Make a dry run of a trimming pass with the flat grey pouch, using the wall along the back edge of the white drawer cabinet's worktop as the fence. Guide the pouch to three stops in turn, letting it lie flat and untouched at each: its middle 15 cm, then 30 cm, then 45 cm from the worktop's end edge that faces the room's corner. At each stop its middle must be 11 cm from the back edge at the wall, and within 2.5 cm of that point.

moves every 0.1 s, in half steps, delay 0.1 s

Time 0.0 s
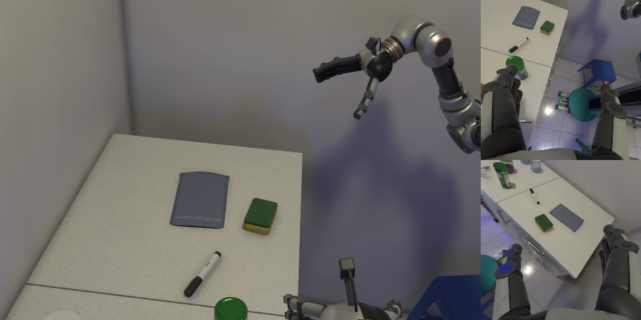C536 R565654537425557465442471576126t500425645i523574647m500574647r477574647e664687554 L543656373505561579599486505126t500576645i523426647m500426647r477426647e578677280

hold
B505500502
B518500505
B534500510
B545500513
B547499514
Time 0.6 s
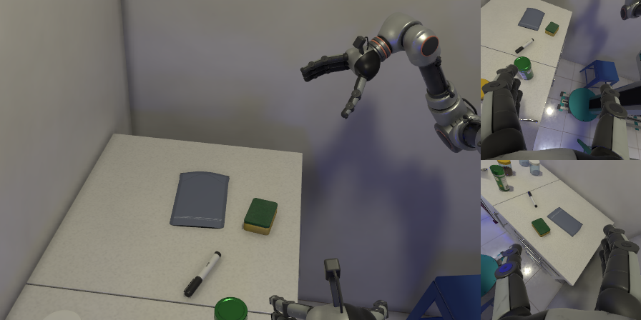C536 R554654536426556464441470575126t500425645i523574647m500574647r477574647e654688555 L535655372502561579599487507126t500576645i523426647m500426647r477426647e573677280

B540499512
B527499508
hold
hold
hold
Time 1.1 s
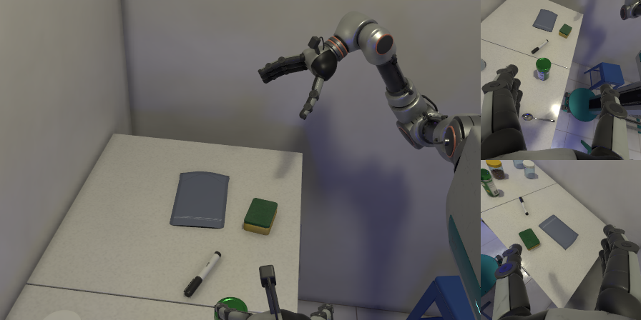C536 R533654535427557461438471573126t500425645i523574647m500574647r477574647e631687557 L519656370501561579599486510126t500576645i523426647m500426647r477426647e560677279

hold
hold
hold
hold
hold
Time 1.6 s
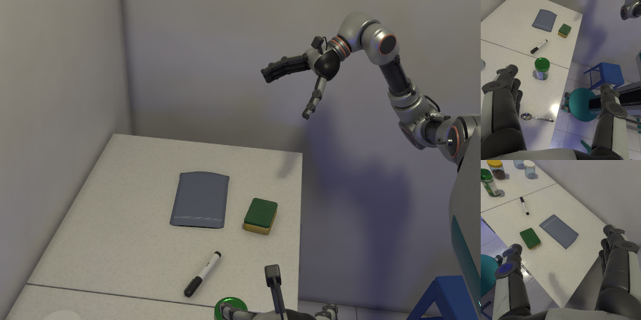C536 R534654535427557461438471573126t500425645i523574647m500574647r477574647e631687557 L520656370501561579599486510126t500576645i523426647m500426647r477426647e560677279

R483518490500502503500t500503500i500497500m500497500r500497500
R460540483499504506500t500509500i500491500m500491500r500491500
R444556475499506506500t500512500i500488500m500488500r500488500
R434568469498510504500t500510499i500489499m500489499r500489499
R429572465497514502500t500508499i500491499m500491499r500491499
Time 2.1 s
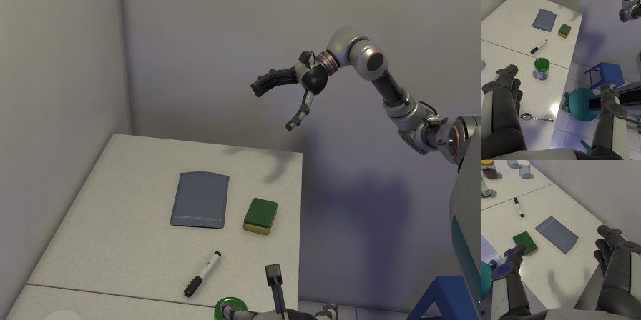C536 R522666530424554464443470576108t500436645i523561647m500561647r477561647e631691555 L520656370501561579599486510126t500576645i523426647m500426647r477426647e560677279

R429572465497518500500t500507500i500496500m500496500r500496500
R429570465498522497500t500500501
R427570465495524494500t500505502i500494501m500494501r500494501e454516489
R427570465494528489500t500500499i500498500m500498500r500498500e436526481
R429570465495532486500t500504499
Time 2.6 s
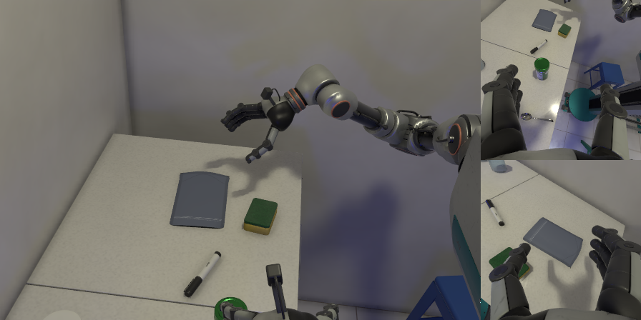C536 R502685521421558478458476587096t500441646i523554647m500554647r477554647e620695552 L520656370501561579599486510126t500576645i523426647m500426647r477426647e560677279

R434564469496532485500t500507500i500497500m500497500r500497500
R437558469497532482500t500501500i500501500m500501500r500501500
R444552472497532482500
R451544474498530484500t500498499
R463534480499524486500
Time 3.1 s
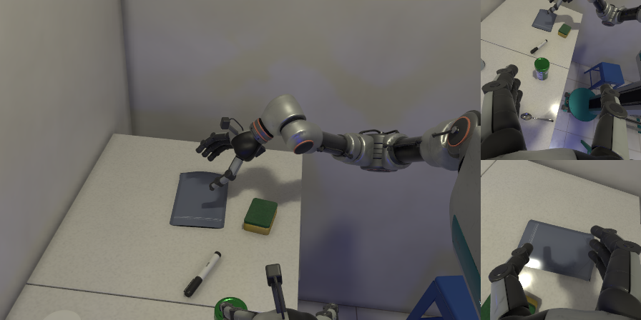C536 R487700514427569496480484597094t500443646i523555647m500555647r477555647e601702543 L520656370501561579599486510126t500576645i523426647m500426647r477426647e560677279

R475524486500516490500
R485514494501510494500
R493506498499506498500
R499502498499502498500
hold
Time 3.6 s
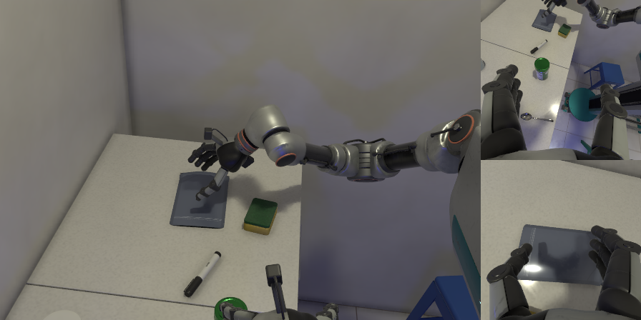C536 R482705511432574504490486598095t500443645i523555647m500555647r477555647e591705535 L520656370501561579599486510126t500576645i523426647m500426647r477426647e560677279

hold
hold
R497520500
R496542501
R496550501
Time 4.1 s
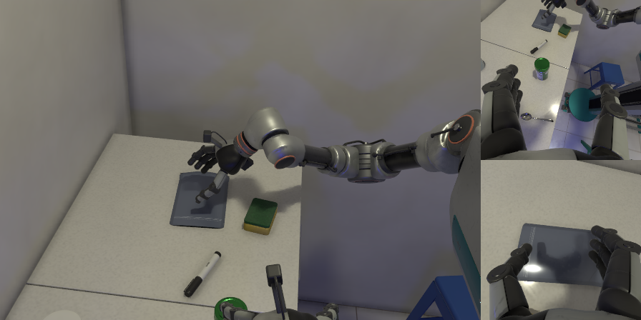C536 R482708511433574503490486598095t500443645i523555647m500555647r477555647e591706535 L520656370501561579599486510126t500576645i523426647m500426647r477426647e560677279

R496546498
R499536498
R498524501
R490512507501500502500
R481504514
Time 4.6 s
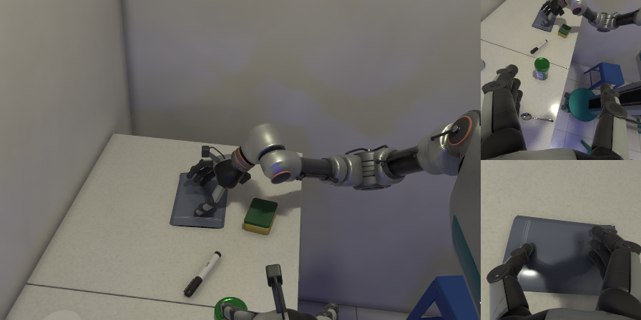C536 R481718512432573504490486598095t500443645i523555647m500555647r477555647e594710533 L520656370501561579599486510126t500576645i523426647m500426647r477426647e560677279

R468500524500502503500
R453500535500502503500
R441500544501500504500e468482501
R431500551500500507500e463478500
R426500555
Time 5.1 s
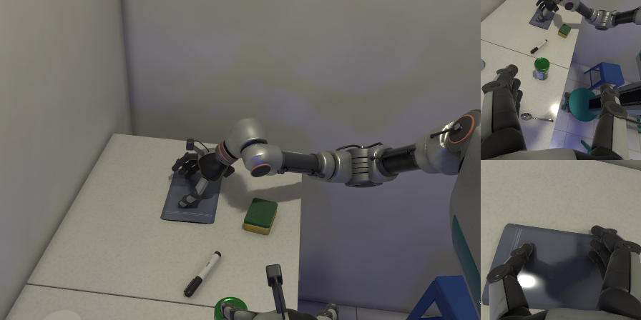C536 R467718522430571504491485598095t500443645i523555647m500555647r477555647e587706532 L520656370501561579599486510126t500576645i523426647m500426647r477426647e560677279

R425498556499502506500
R426498558500502507500
R426500555502500506500
R426500555502500506500
R428498554500502507500
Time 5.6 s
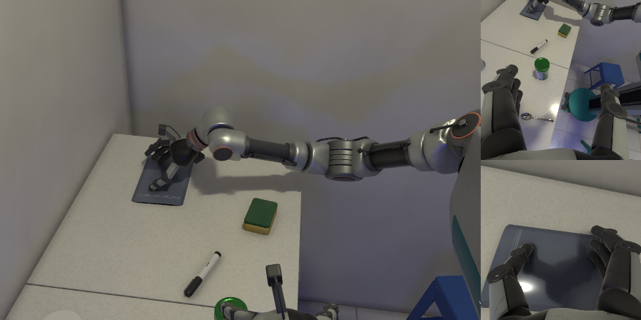C536 R448718536427568504491485599095t500443645i523555647m500555647r477555647e575700529 L520656370501561579599486510126t500576645i523426647m500426647r477426647e560677279

R440498547
R452498536501502504500
R468498524
R481496514
R492486509501500502500
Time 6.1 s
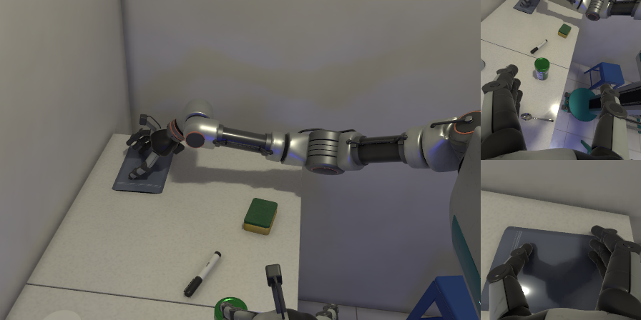C536 R434718546425566504493485599095t500443645i523555647m500555647r477555647e561690523 L520656370501561579599486510126t500576645i523426647m500426647r477426647e560677279

R497474502
R500460500
R500454500e500484513
R500460500
R500470500
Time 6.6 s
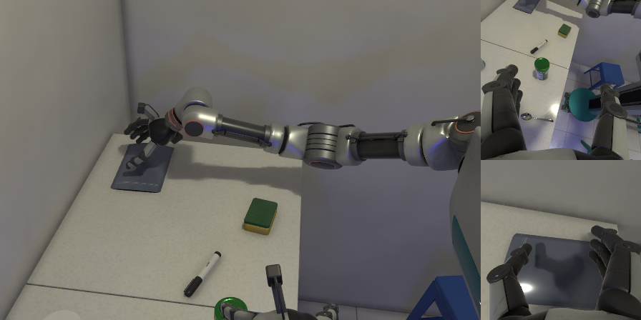C536 R434709547424565505493484599095t500443645i523555647m500555647r477555647e560686524 L520656370501561579599486510126t500576645i523426647m500426647r477426647e560677279

R500484500
hold
hold
hold
hold
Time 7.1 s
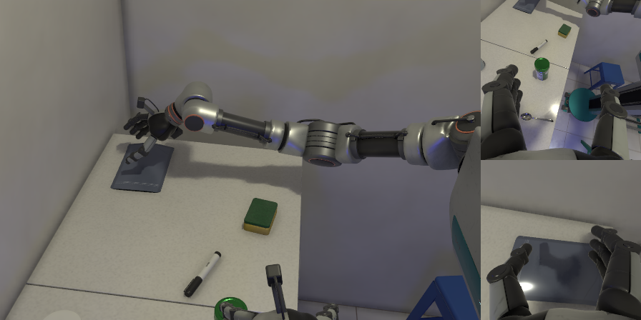C536 R434706547424565505493485599095t500443645i523555647m500555647r477555647e559685525 L520656370501561579599486510126t500576645i523426647m500426647r477426647e560677279

hold
hold
hold
hold
hold
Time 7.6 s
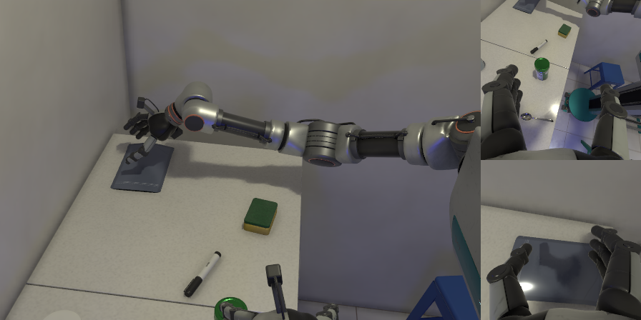C536 R434706547424565505493485599095t500443645i523555647m500555647r477555647e559685525 L520656370501561579599486510126t500576645i523426647m500426647r477426647e560677279

hold
R512502493
R524510485502502499500
R525528486
R519542488
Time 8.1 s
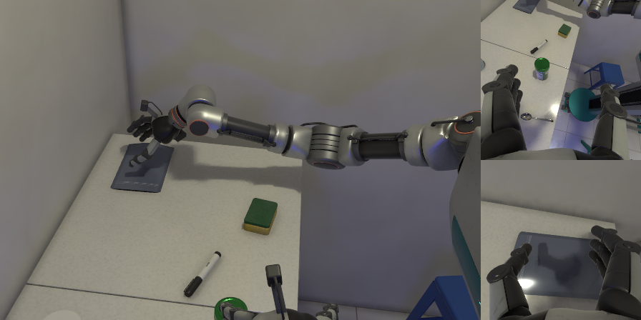C536 R437708545425566506494484598095t500443645i523555647m500555647r477555647e562688526 L520656370501561579599486510126t500576645i523426647m500426647r477426647e560677279

R508542494499500498500
R500536497
R499532498
R500528500500502500500
R494516505
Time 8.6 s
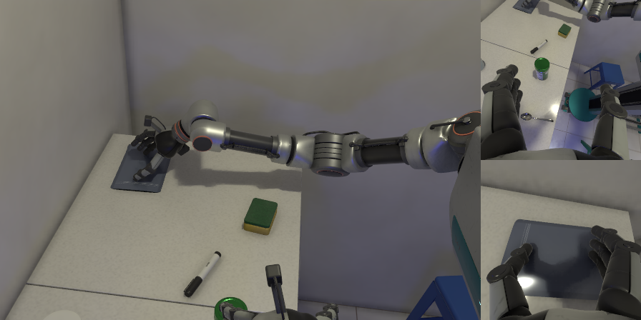C536 R439719544425566506494484599095t500443645i523555647m500555647r477555647e565693525 L520656370501561579599486510126t500576645i523426647m500426647r477426647e560677279

R486504511500502500500
R475502516501504502500
R467502519501506502500
R473502518
R483500510501502502500t500502501
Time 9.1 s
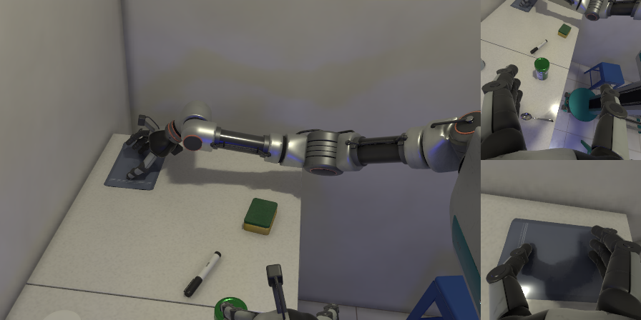C536 R433719548425566508497485599096t500442645i523555647m500555647r477555647e560689521 L520656370501561579599486510126t500576645i523426647m500426647r477426647e560677279

R493486508
R498470504
R500456500
R499452498t500499500
R500458500e498484511
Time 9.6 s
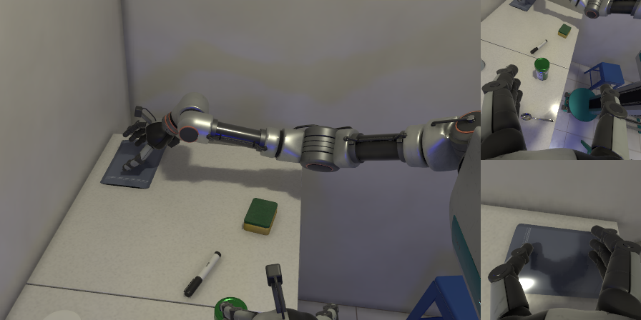C536 R432712549425565509498484599094t500444645i523555647m500555647r477555647e557686521 L520656370501561579599486510126t500576645i523426647m500426647r477426647e560677279

R500470500e500486510
R500484500
hold
hold
hold
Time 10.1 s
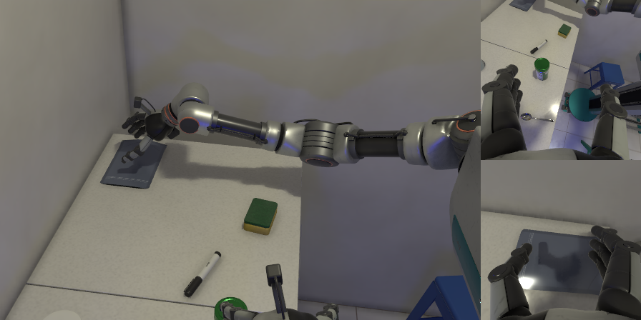C536 R432706549425565509498484599095t500443645i523555647m500555647r477555647e557683523 L520656370501561579599486510126t500576645i523426647m500426647r477426647e560677279

hold
hold
hold
hold
hold
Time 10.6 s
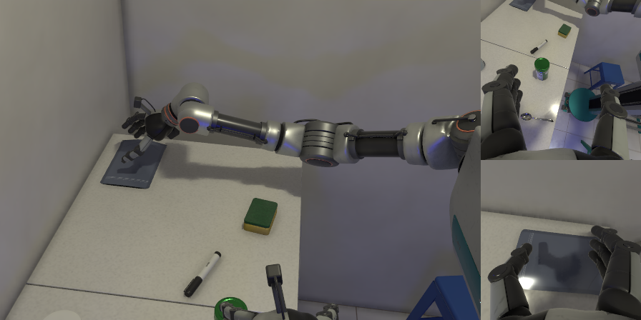C536 R432706549425565509498484599095t500443645i523555647m500555647r477555647e557683523 L520656370501561579599486510126t500576645i523426647m500426647r477426647e560677279

hold
hold
hold
R502520499
R500540497500502500500
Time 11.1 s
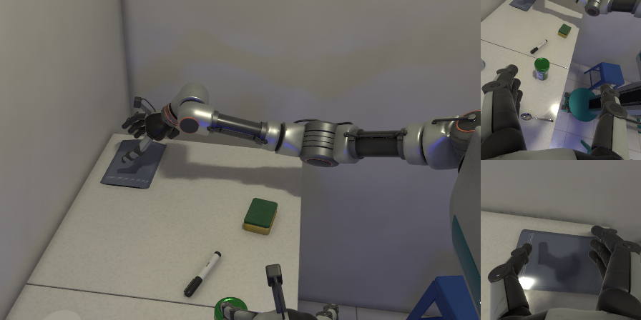C536 R432708549425565509498484599095t500443645i523555647m500555647r477555647e557684522 L520656370501561579599486510126t500576645i523426647m500426647r477426647e560677279

R500546497
R502544496
R503536498
R500528497
R500516490
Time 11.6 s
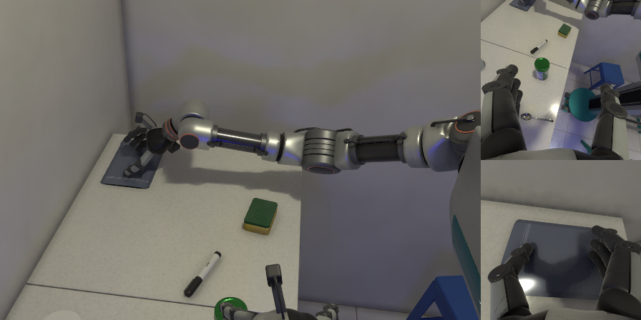C536 R432719548425565509499484599095t500443645i523555647m500555647r477555647e558688520 L520656370501561579599486510126t500576645i523426647m500426647r477426647e560677279

R498504477
R495504456
R495504439500500497500
R493504420t500499499
R492504409e497520472
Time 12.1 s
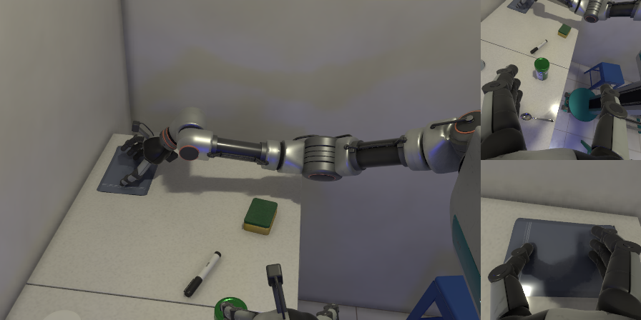C536 R431719535425566509499485599094t500444645i523555647m500555647r477555647e558692516 L520656370501561579599486510126t500576645i523426647m500426647r477426647e560677279

R493504403
R492502406
R493502418500500497500t500497500
R494502435
R498502457
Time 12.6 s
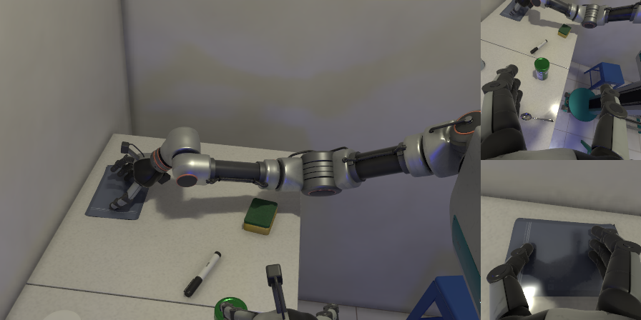C536 R429719512426566509498485599095t500443645i523555647m500555647r477555647e556696507 L520656370501561579599486510126t500576645i523426647m500426647r477426647e560677279

R498500474
R499488488
R499472496
R499456498t500501500
R500452500t500501500e491482512
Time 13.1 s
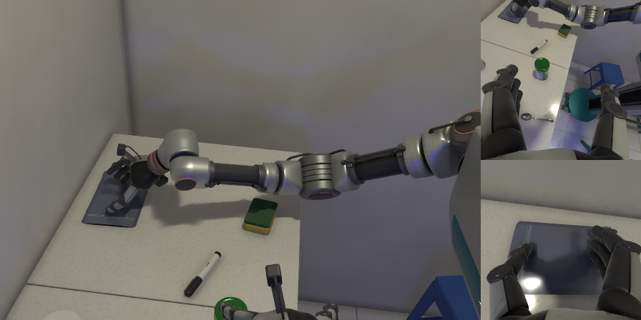C536 R429715509426567509498484599096t500442645i523555647m500555647r477555647e555696505 L520656370501561579599486510126t500576645i523426647m500426647r477426647e560677279

R500458500e494482512
R500470500
R498484501
hold
hold
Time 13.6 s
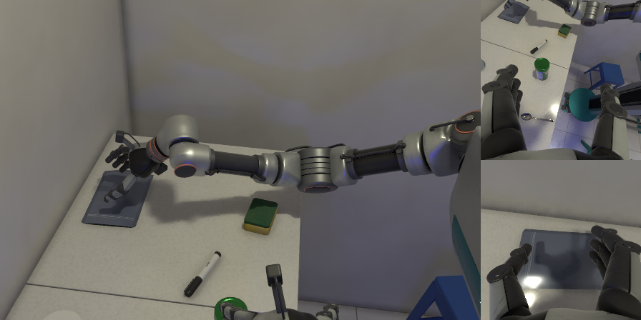C536 R429707509426567509498484599095t500442645i523555647m500555647r477555647e553692507 L520656370501561579599486510126t500576645i523426647m500426647r477426647e560677279

hold
hold
hold
hold
hold
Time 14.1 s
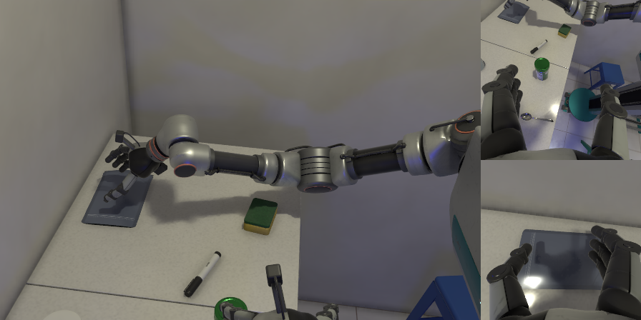C536 R429707509426567509498484599095t500442645i523555647m500555647r477555647e553692507 L520656370501561579599486510126t500576645i523426647m500426647r477426647e560677279

hold
hold
hold
hold
R500518503500498500500
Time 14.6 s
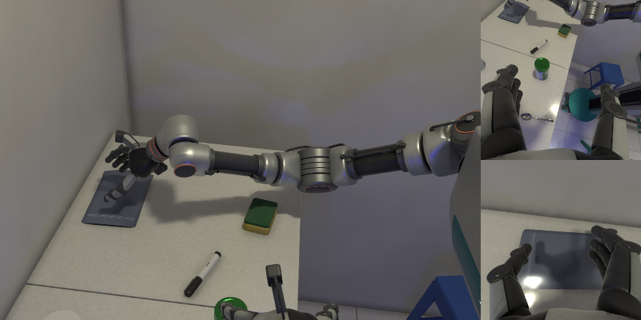C536 R429707509426567509498484599095t500442645i523555647m500555647r477555647e553692507 L520656370501561579599486510126t500576645i523426647m500426647r477426647e560677279

R499536506500496500500
R500544507500494500500
R500542507500494503500
R501536504
R502528499500498500500
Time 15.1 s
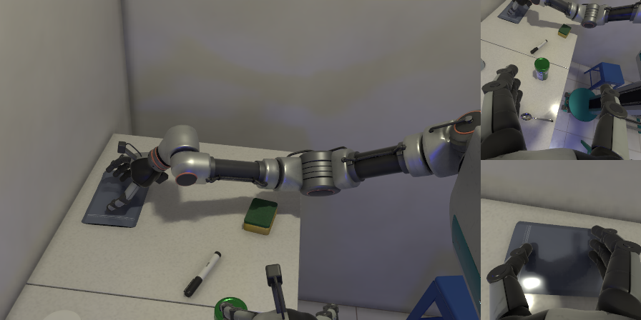C536 R428716510425566506494485599095t500442645i523555647m500555647r477555647e555695507 L520656370501561579599486510126t500576645i523426647m500426647r477426647e560677279

R499516488
R498504477500502500500
R496500458
R494500442500502500500
R492500426e488504464
